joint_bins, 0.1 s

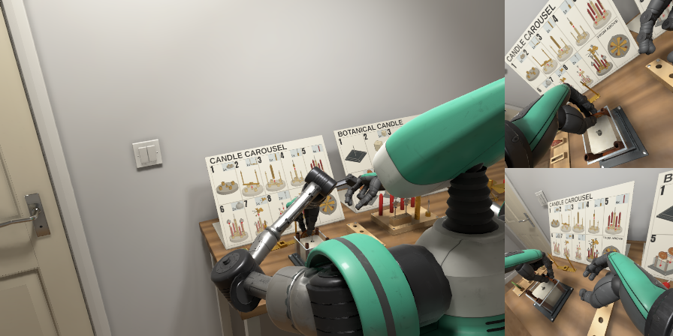R joints 51 40 -26 90 85 -63 28, 597 -131 993, -14 76 -64, 98 18 1, 24, tips 15 27 124, 24 66 126, 7 67 125, -10 40 66, -22 39 60. L joints 75 23 -62 96 34 -92 60, 585 31 953, 3 1 -100, -100 -4 -3, 1, tips 15 -37 125, 24 -52 126, 6 -53 125, -10 -41 61, -21 -40 55. Torso joints 227. Base. Camera -393 475 1561, 89 -27 -35, -32 -94 -9

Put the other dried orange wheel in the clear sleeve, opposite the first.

128 128 128 128 128 128 128 65 128 128 128 128 128 128 128 128 128 128 128 128 128 128 128 128 128 128 128 128 128 128 0 128 130 129 129 127 129 128 128 129 128 128 128 128 128 128 128 128 128 128
